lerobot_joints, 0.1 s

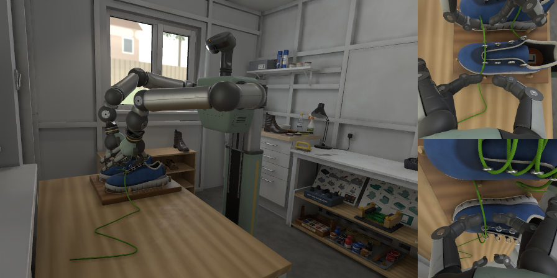R joints 104 14 -122 78 -62 34 -27, 560 -71 893, -21 15 -97, -98 -5 21, 16, tips 0 -18 129, 23 102 129, 0 16 130, -23 103 129. L joints 89 35 -95 91 -59 18 145, 562 42 921, -5 -52 -85, -99 10 0, 15, tips 0 17 129, 23 -103 129, 0 -16 130, -23 -102 130. Torso joints 713. Base. Camera 876 1026 1216, -58 -80 -17, -82 58 5
{"right_j1.pos": 104.3, "right_j2.pos": 14.3, "right_j3.pos": -122.2, "right_j4.pos": 77.9, "right_j5.pos": -61.6, "right_j6.pos": 34.1, "right_j7.pos": -26.6, "right_grip.pos": 13, "right_thumb_x.pos": 0.0, "right_thumb_y.pos": -17.8, "right_thumb_z.pos": 129.0, "right_index_x.pos": 23.0, "right_index_y.pos": 101.9, "right_index_z.pos": 129.4, "right_middle_x.pos": 0.0, "right_middle_y.pos": 15.8, "right_middle_z.pos": 130.3, "right_ring_x.pos": -23.0, "right_ring_y.pos": 102.8, "right_ring_z.pos": 128.9, "left_j1.pos": 88.8, "left_j2.pos": 34.7, "left_j3.pos": -94.7, "left_j4.pos": 91.5, "left_j5.pos": -59.3, "left_j6.pos": 17.9, "left_j7.pos": 144.7, "left_grip.pos": 12, "left_thumb_x.pos": 0.0, "left_thumb_y.pos": 17.3, "left_thumb_z.pos": 128.5, "left_index_x.pos": 23.0, "left_index_y.pos": -103.2, "left_index_z.pos": 128.6, "left_middle_x.pos": 0.0, "left_middle_y.pos": -15.8, "left_middle_z.pos": 130.4, "left_ring_x.pos": -23.0, "left_ring_y.pos": -102.0, "left_ring_z.pos": 129.6, "t1.pos": 713.2, "forward.pos": 0.0, "left.pos": 0.0, "turn_left.pos": 0.0}

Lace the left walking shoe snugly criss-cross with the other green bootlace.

{"right_j1.pos": 105.6, "right_j2.pos": 16.7, "right_j3.pos": -121.7, "right_j4.pos": 81.5, "right_j5.pos": -61.9, "right_j6.pos": 32.7, "right_j7.pos": -25.9, "right_grip.pos": 13, "right_thumb_x.pos": 0.0, "right_thumb_y.pos": -18.4, "right_thumb_z.pos": 128.7, "right_index_x.pos": 23.0, "right_index_y.pos": 102.3, "right_index_z.pos": 129.2, "right_middle_x.pos": 0.0, "right_middle_y.pos": 15.7, "right_middle_z.pos": 130.3, "right_ring_x.pos": -23.0, "right_ring_y.pos": 102.7, "right_ring_z.pos": 129.0, "left_j1.pos": 89.5, "left_j2.pos": 34.3, "left_j3.pos": -95.6, "left_j4.pos": 90.5, "left_j5.pos": -59.6, "left_j6.pos": 18.7, "left_j7.pos": 140.4, "left_grip.pos": 11, "left_thumb_x.pos": 0.0, "left_thumb_y.pos": 17.1, "left_thumb_z.pos": 129.4, "left_index_x.pos": 23.0, "left_index_y.pos": -103.3, "left_index_z.pos": 128.4, "left_middle_x.pos": 0.0, "left_middle_y.pos": -15.4, "left_middle_z.pos": 130.9, "left_ring_x.pos": -23.0, "left_ring_y.pos": -102.3, "left_ring_z.pos": 129.3, "t1.pos": 713.3, "forward.pos": 0.1, "left.pos": 0.0, "turn_left.pos": 0.0}
